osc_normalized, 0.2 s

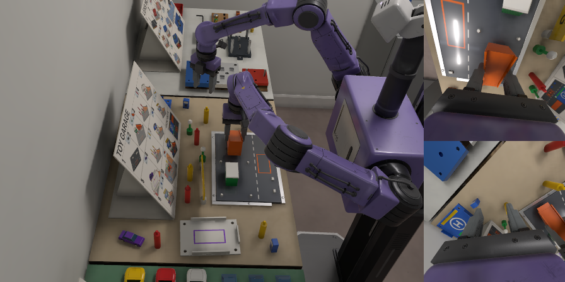R 539 -340 123, 0 1 -100, -88 48 0, 52. L 430 -145 69, 0 0 -100, 100 1 0, 43. Base. Camera 549 908 1058, -3 -72 -69, -100 -1 6

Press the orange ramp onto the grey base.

[0.000, 0.000, 0.000, 0.000, 0.000, 0.000, -0.11, -0.005, 0.001, -0.006, 0.000, 0.000, 0.000, 0.30, 0.000, 0.000, 0.000]
